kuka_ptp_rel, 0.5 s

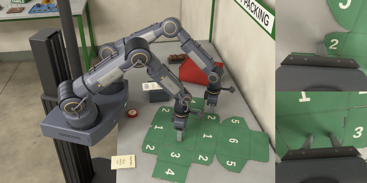R joints -30 65 -11 87 -14 37 36, 480 8 15, 0 0 -100, 1 -100 0, 59. L joints 4 63 -2 69 -25 49 12, 593 231 12, 0 1 -100, 1 -100 -1, 0. Torso joints 552. Base. Camera 686 -1029 986, -31 77 -56, 94 33 -6

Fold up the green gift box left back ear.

R: GRIP(60.1)
L: PTP_REL {A1 -2.04, A2 -3.65, A3 0.29, A4 1.05, A5 0.67, A6 3.14, A7 0.69}
L: GRIP(0.3)
